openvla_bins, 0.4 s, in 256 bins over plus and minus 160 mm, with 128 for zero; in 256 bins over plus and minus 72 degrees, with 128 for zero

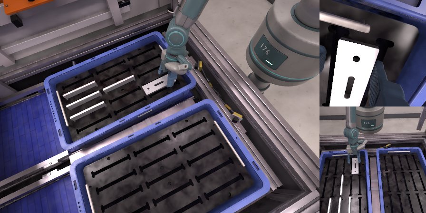R 45 -106 740, -6 56 83, 46 75 -47, 66. Camera 1460, -4 -41 -91

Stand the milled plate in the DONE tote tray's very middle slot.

128 129 128 128 128 127 112
